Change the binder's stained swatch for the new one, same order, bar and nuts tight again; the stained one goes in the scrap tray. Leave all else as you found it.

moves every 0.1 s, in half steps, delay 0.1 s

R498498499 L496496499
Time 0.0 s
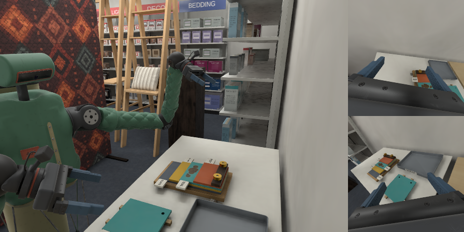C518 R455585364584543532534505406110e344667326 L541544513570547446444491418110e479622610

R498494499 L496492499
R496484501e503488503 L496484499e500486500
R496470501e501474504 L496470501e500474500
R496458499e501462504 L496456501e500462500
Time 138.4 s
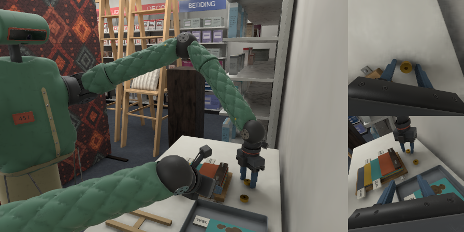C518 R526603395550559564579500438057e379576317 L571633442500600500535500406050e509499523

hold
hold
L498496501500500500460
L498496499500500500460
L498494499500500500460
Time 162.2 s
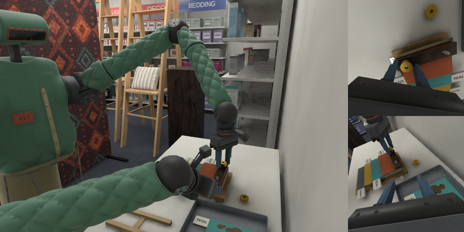C518 R525603395550559564579500438057e379576317 L547617451500600499430500428041e498479537

L498496501502388499500
L498498501502390499500
L498496499500392500500e496486439
L496496499500388500500e506504465
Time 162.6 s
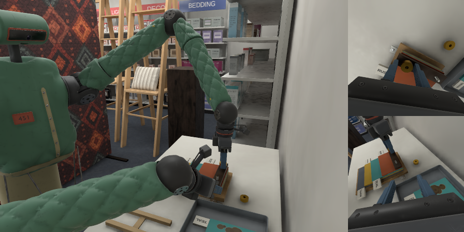C518 R526603395550559564579500438057e379576317 L548617451500600500505500400041e494471525

L496496501500390500500e512516484
L498498501500392500500e513520488
L498496501500390500500e513520488
L498496499500390500500e513518488
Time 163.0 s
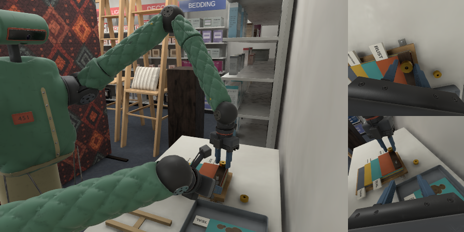C518 R526603396550559564579500438057e379576317 L548617451500600500577500436041e494471524

L496496499502400499500e516520491
L496496499502424499500e520530504
L498496501500454500500e523536514
L498498501498480501500
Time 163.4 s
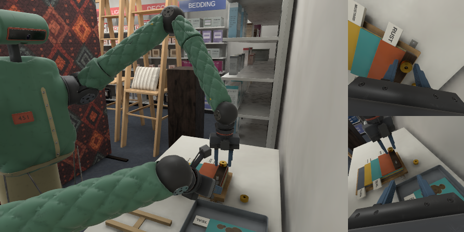C518 R525603395550559564579500438057e379576317 L547617450500600501600500495041e495473527

L498496501500494500500
hold
hold
L496496499500502500460
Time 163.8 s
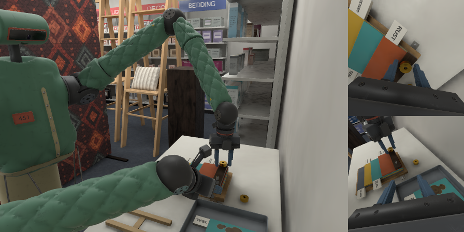C518 R526603395550559564579500438057e379576317 L548617450500600500600500501041e495473527

hold
hold
hold
hold
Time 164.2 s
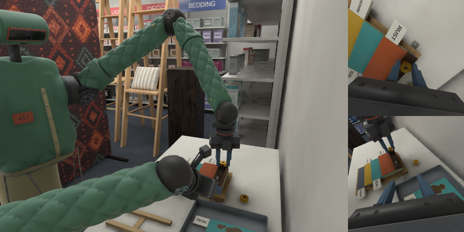C518 R526603395550559564579500438057e379576317 L547617450500600500600500500029e495473527

hold
L496496501500508500500e519530507
L496496501500532500500e533560547
L496496501500560500500e543584573
L496496501498586501500e538582564
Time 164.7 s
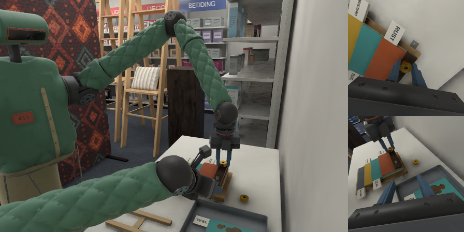C518 R526603395550559564579501438057e379576317 L548617450500600501599500484029e499480537

L496496501498604501500
L496496499500612500500e526562530
L496496499500608500500
L496496501500606500500
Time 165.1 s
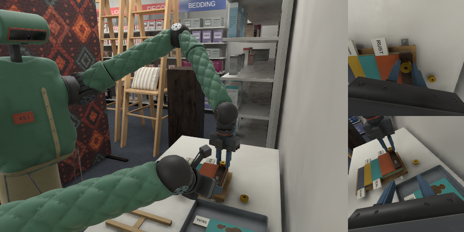C518 R526603395550559564579500438057e379576317 L548617450500600500562500422029e503491547

L494496502500606500500e516534504
L495496504500606500500
L495496504500610500500
L495496504500610500500
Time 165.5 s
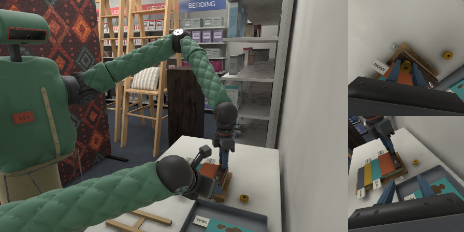C518 R526603395550559564579500438057e379576317 L548617450501600500488500401029e504496552

L495496504500614500500e516544506
L497496503500612500500
L497496503500612500500
L497496503500612500500e514538498
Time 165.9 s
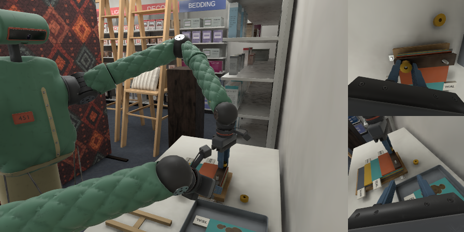C518 R526603395550559564579500438057e379576317 L548617450500600500420500441029e506502556

L497496503500614500500
L497496505500610500500
L497496505500612500500e513532494
L499496504502610499500
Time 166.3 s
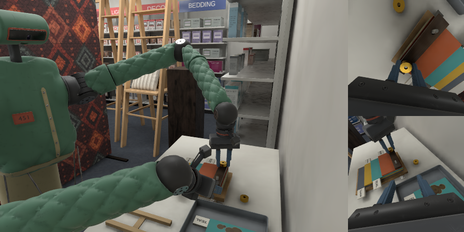C518 R526603395550559564579500438057e379576317 L547617450500600499402500519029e506507559

L499496504502614499500e512530492
L499496502502614499500
L499496504502612499500
L499496502500610500500e511522486
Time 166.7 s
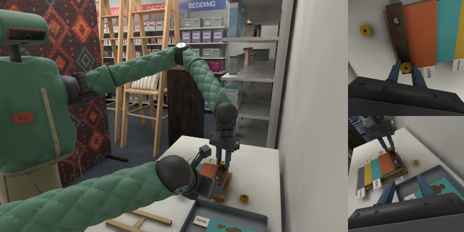C518 R526603395550559564579500438057e379576317 L547617450500600500447500585029e507511561

L499496502500612500500
L499496502500612500500e510524491
L499496502500608500500
L499496502500584500500e507494475
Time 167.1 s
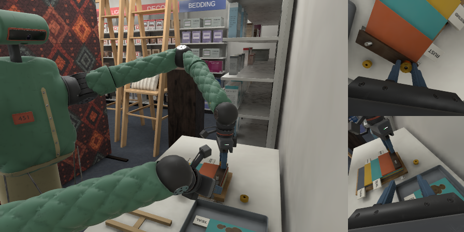C518 R526603395550559564579500438057e379576317 L547617450499600500525500597029e508515562

L499496502500554500512e504470463
L498496501499528498500
hold
L499496502500502500500
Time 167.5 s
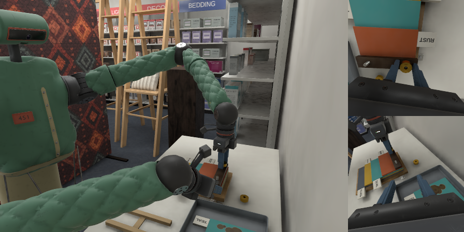C518 R525603395550559564579500438057e379576317 L547618450500600500557500582041e507510560

L498496501500496500500e507494473
L498496499500472500500e503468460
L498492499500444500500
L498492499502416499500
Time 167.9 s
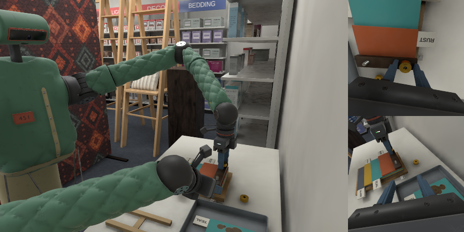C518 R526603395550559564579500438057e379576317 L548618450500600500545500589041e506505557

L496496501500398500500
L498496501500392500500
L497498503500392500500
L496496501500390500500
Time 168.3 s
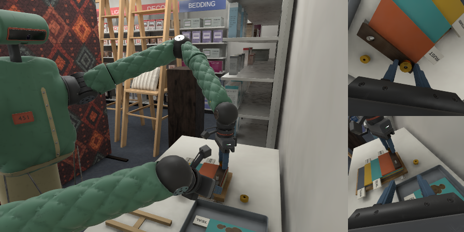C518 R526603395550559564579500438057e379576317 L548617450500600500473500596041e505498553

L496494499500388500500
L498494499500392500500e505492467
L498494499500396500500e507498473
L497498503500396500500
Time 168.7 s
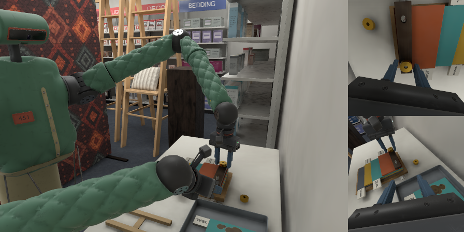C518 R525603395550559564579500438057e379576317 L548617450500600499412500547041e504493550

L496496501502392499500
L496496499502390499500e498476451
L498494499500390500500
L496496501500390500500
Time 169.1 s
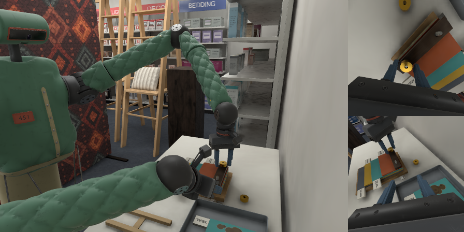C518 R526603395550559564579500438057e379576317 L547617450500600500405500470041e501486543

L496494501500388500500
L496494499502388499500
L498496499502390499500
L498494499501388498500
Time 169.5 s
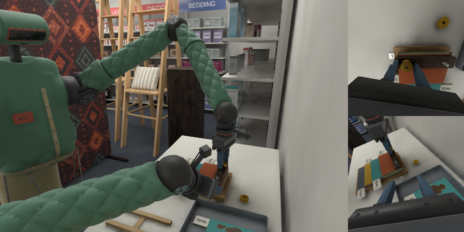C518 R526603395550559564579500438057e379576317 L547617451500600500457500410041e497476531

L496496499499390498500e493480435
L496496499500388500500e502500460
L499496502500390500500e511514480
L499496502500392500500e512518486
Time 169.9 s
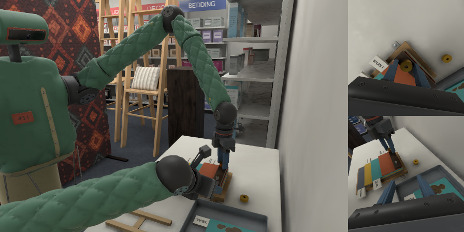C518 R525603395550559564579500438057e379576317 L547617450500600500537500407041e494471524

L498496499500388500500e513518488
L495496497500388500500e515520487
L496494499500392500500e514520490
L496496501500414500500e518526499
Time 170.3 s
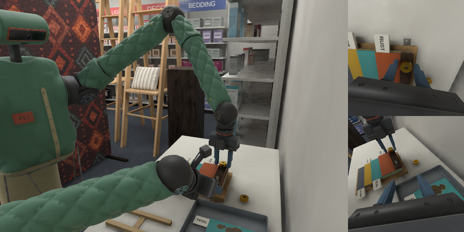C518 R526603395550559564579500438057e379576317 L547617450500600500593500464041e494471524

L498496501500442500500e522536512
L498496501500470500500e522534510
hold
hold
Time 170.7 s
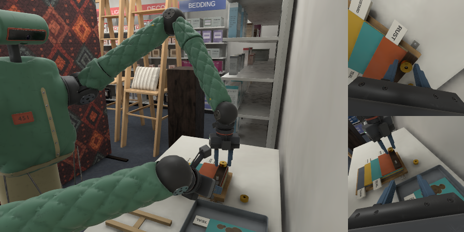C518 R526603395550559564579500438057e379576317 L547617450500600500600500501041e495473528

L496496499500500500460
hold
hold
hold
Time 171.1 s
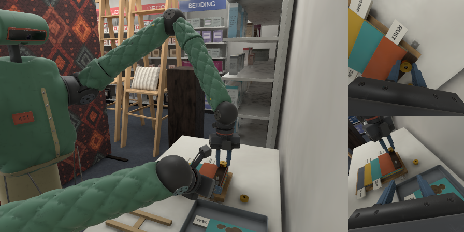C518 R526603395550559564579500438057e379576317 L547617450500600500600500501029e495473528

hold
hold
L496496499500528500500e531554534
L496496499500558500500e545588574
L496496501500584500500e542588571
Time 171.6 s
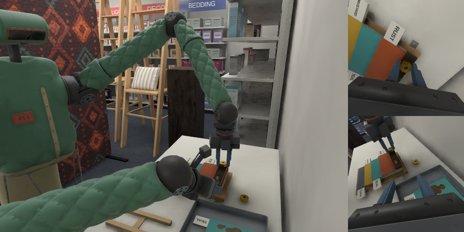C518 R526603395550559564579501438057e379576317 L548617450500600501598500481029e499480536

L496496501498602501500
L496496499498612501500
L494496500500610500500e523558522
L494496500500608500500
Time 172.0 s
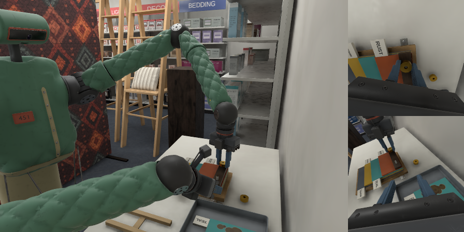C518 R526603395550559564579500438057e378576317 L548617450500600500557500418029e503490547

L494496502500604500500e516538504
L494496502500608500500
L494496502500608500500
L494496502500608500500
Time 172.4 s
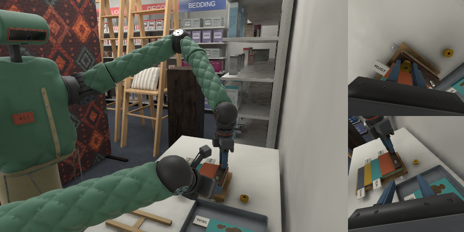C518 R526603395550559564579500438057e379576317 L548617450501600500483500402029e504496552

L494496502501610502500
L494496502501610502500e517542501
L494496502500612500500
L497496503500610500500e515538500
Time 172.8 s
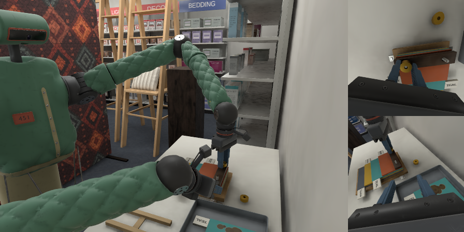C518 R526603395550559564579500438057e379576317 L548617450500600500417500445029e505502556

L497496503500612500500
L497496503500610500500e513534496
L497496503500610500500
L496496501500598500500e508504477
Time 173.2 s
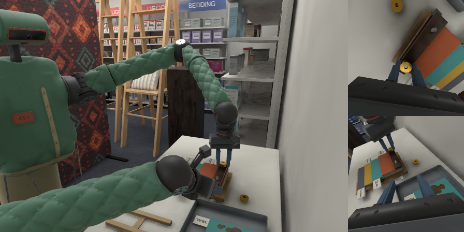C518 R526603395550559564579500438057e379576317 L547617450500600499403500523029e507507559

L496496501500582500500
L496496501502576499500e507494473
L497496503502574499500
L499496502502572499500
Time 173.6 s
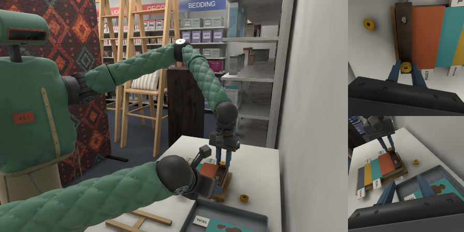C518 R526603395550559564579500438057e379576317 L547617450500600500431500572029e506505557

L499496502500572500500e505490469
L496496501500574500500
L496496499500572500500
L494496500500562500500
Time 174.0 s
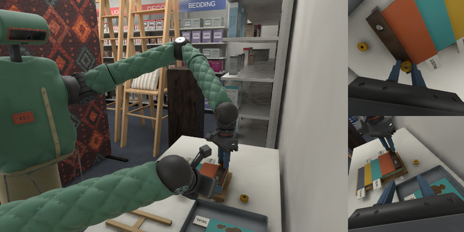C518 R526603395550559564579500438057e379576317 L548617450500600500475500597027e506504557

L494496500500550500500
L494496500500532500500
hold
hold
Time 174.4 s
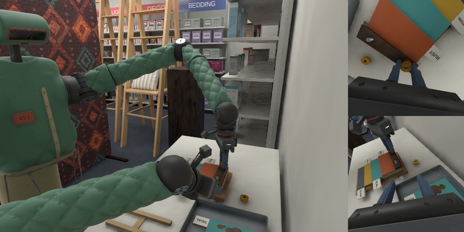C518 R526603395550559564579500438057e379576317 L548617450500600500498500600027e506505557

L494496502500532500500
L494496500500556500500e505490469
L494496502500560500500
L494496500500548500500
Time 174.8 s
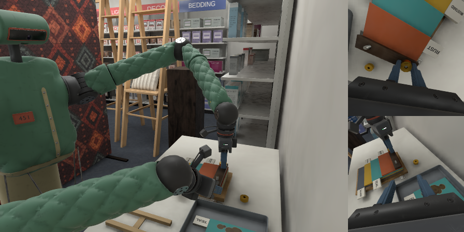C518 R526603395550559564579500438057e379576317 L548617450500600500525500597027e506503556

L496496501502530499500
hold
hold
hold
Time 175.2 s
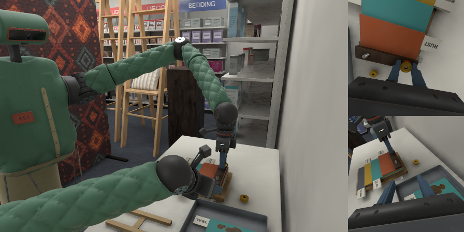C518 R526603395550559564579500438057e379576317 L547617450500600500536500593028e506503556

L498496501500504500518
hold
hold
hold
hold
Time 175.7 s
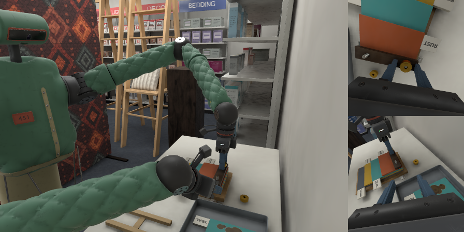C518 R526603395550559564579500438057e379576317 L548617450499600500537500593046e506503556

hold
R498496501498500499500 L496490499
R503498503493498498500 L496480499
R511498509485492498500 L496462501498498499507
R522500516477488499500 L497444505498494499500
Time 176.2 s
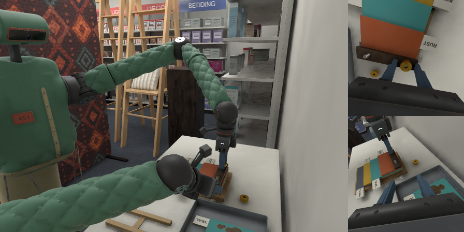C518 R526603396549561562580498439057e381574318 L547615450500600500538500593046e505502558

R530500524466482500497 L501438518490480503509
R537502526460476499500 L505448536479458506500
R542502529456472501500 L507468550472440511500
R543502531455470503500 L508480556469432515500
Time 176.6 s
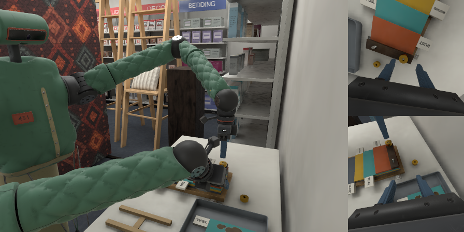C518 R534604401540575552588484455054e396563327 L549604455498599489516511598055e500504574

R542500529457468504500 L508484556468430520500
R541500525460466506500 L508484556468432524500
R540500523460466506500 L507484557469434528500
R541500525461464508497 L507484557468434533500
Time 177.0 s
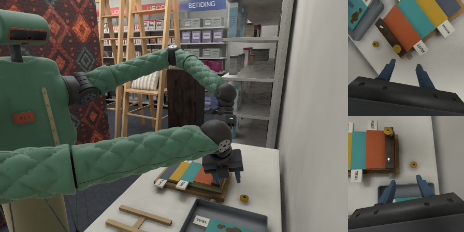C518 R544605407526590535596478484054e412552344 L551602467494593464463531588055e492519597

R542500527462464512500 L507482557469436536500
R542506529462462513500 L508484560469438543500
R540516528467464514500 L507482558471442544500
R537530525471464515500 L508482556473446548500
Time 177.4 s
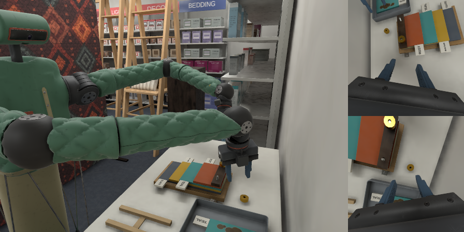C518 R554607412510598514598487516051e428546369 L554599480491580441420529552055e481541615

R527542519476470511500 L505482551474454545500
R514552512483482507500 L502486543479464540500
R504556501491492505500 L500488529484476530500
R498556499 L496488516491486519500e497502503
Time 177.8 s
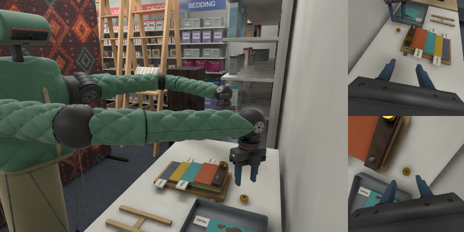C518 R560617416500600501594500535051e435551388 L557596490489565425402506520055e473558622

R495548497 L494492508495492510500e504486499
R496532499499500498500 Le508484493
R494518502
R495504504 L496494501500500500500
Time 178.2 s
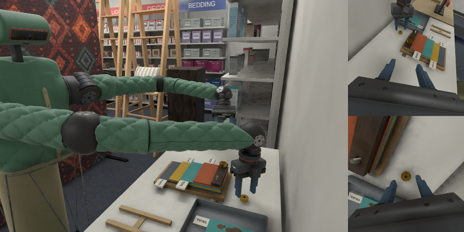C518 R560627416500600500594500535051e436555390 L556596492489562422401500514055e471560623

hold
hold
hold
R494506500
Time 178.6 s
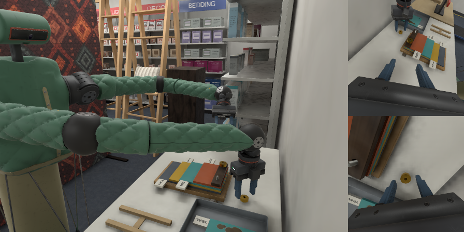C518 R560627416500600500594500535051e436556390 L557596492489562422401500514055e471560623

R494518500
R494522500
R494520502
R494512502
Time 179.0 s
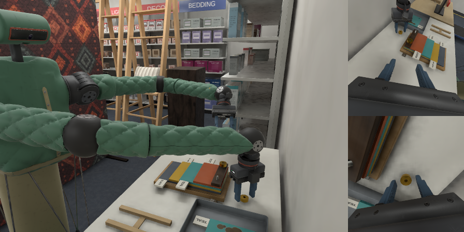C518 R560631416500600500594500535051e436558391 L557596492489562422401500514055e471560623

hold
hold
R493494498500500500460
R493496498500500500460
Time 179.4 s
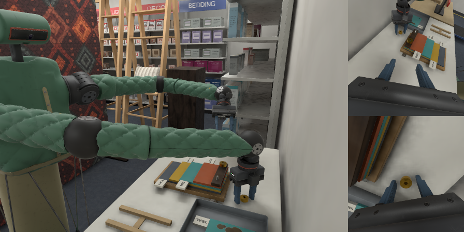C518 R560633416500600500594500535045e436559391 L556596492489562422401500514055e471560623

R496496499500500500460
R496496499500500500490
R494496502500500500490
R494496500499500498490
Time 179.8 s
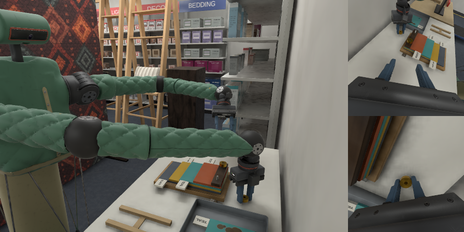C518 R560633416499600500594501535029e436559392 L557596492489562422401500514055e471560623

hold
hold
hold
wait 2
R494488500500496500500
